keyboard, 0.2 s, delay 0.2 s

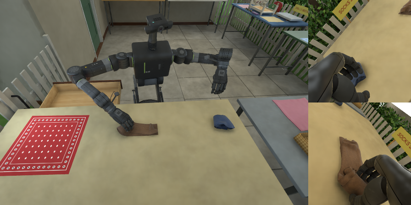R -152 756 520, 20 97 -11, 86 -23 -46, 42, tips 15 17 125, 21 75 126, 4 73 126, -13 74 122, -27 77 109. L 395 606 705, 0 100 -1, 24 1 97, 40, tips 15 -19 124, 21 -74 125, 4 -74 125, -12 -74 122, -28 -77 109. Base. Camera 902, 1 72 69, 100 -2 0

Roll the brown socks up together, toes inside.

R> x24 thumb 0 3 0 index 0 1 0 middle 0 3 -1 ring 0 -2 0 little 0 -2 0
